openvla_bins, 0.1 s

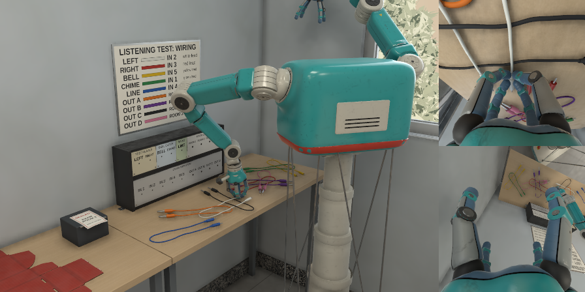R 403 -567 1869, -12 91 39, -91 5 -40, 126, tips 0 -73 123, 72 0 123, 0 72 123, -72 0 123. L 81 207 1778, 14 91 40, -98 9 15, 9, tips 0 10 123, 10 0 123, 0 -12 123, -12 0 123. Base. Camera 1485, -1 -96 -29

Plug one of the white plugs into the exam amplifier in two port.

128 128 128 128 128 128 255 128 128 128 128 128 128 128 128 128 128 128 128 128 128 128 128 128 128 0 128 126 127 127 128 127 128 129 127 129 128 127 128 128 128
